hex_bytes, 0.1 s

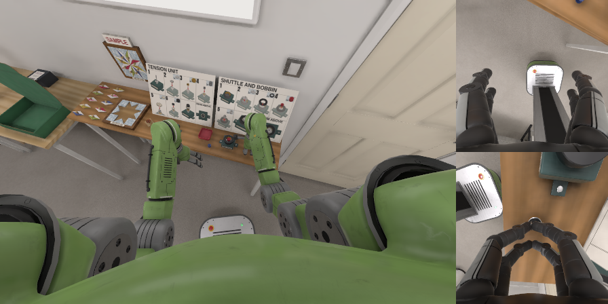R 116 761 411, 0 100 0, 14 0 99, 0, tips 18 -7 146, 18 7 146, -18 5 146, -18 -6 146. L -203 662 288, 0 100 0, 99 0 10, 126, tips 18 74 147, 18 -74 147, -18 -74 147, -18 74 147. Camera 1644, 0 88 47, 100 0 0

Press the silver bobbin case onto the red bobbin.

80580B782800800800FFF800800800800800800800800800800800800800800800800800800000800800800800800800800800800800800800
